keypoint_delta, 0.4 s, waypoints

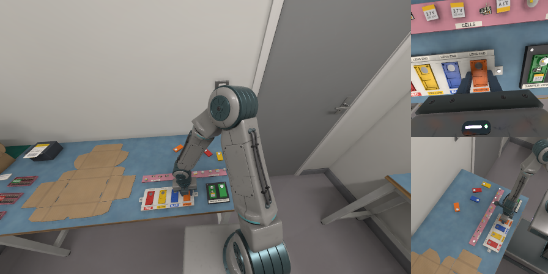R -98 708 327, -1 100 0, 100 1 10, 36. Base. Camera 734, 0 68 73, 100 0 0

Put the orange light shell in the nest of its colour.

R500500500489500499511500501
